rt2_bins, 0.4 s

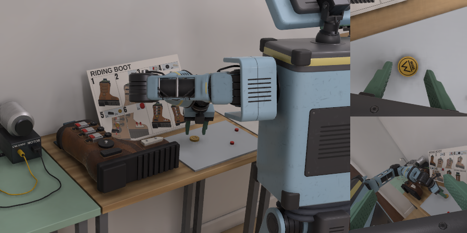R 343 -204 486, 12 99 -7, 93 -14 -35, 110. L 441 239 51, 29 -3 -96, -16 -99 -1, 53. Base. Camera -1331 857 978, 87 -26 -42, -27 -96 5

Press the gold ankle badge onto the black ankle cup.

0 128 128 128 128 128 128 0 132 127 112 127 130 128 131 128 128 128
